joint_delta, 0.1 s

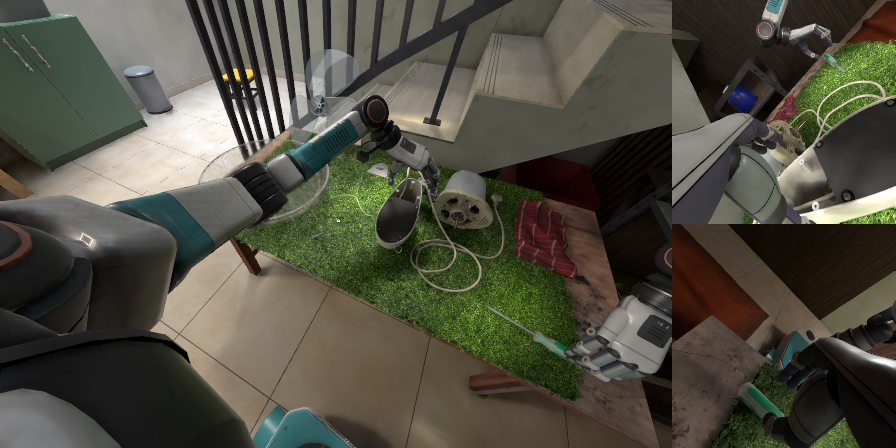R joints 78 48 -81 72 98 -106 -156, 508 -319 55, 1 12 -99, -100 2 -1, 41, tips 15 20 122, 21 75 123, 4 76 123, -12 77 120, -28 78 107. L joints 63 27 -33 68 82 -73 -69, 691 128 136, 21 -16 -97, -14 97 -19, 93, tips 15 10 122, 21 -103 119, 4 -105 123, -13 -106 119, -28 -102 98. Torso joints 185. Camera 175 42 544, 53 35 -77, 55 -84 0

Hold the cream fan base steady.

R484486497472487516481491t500508499i500495500m500498500r500498500l500498501 L494490497469497510473500
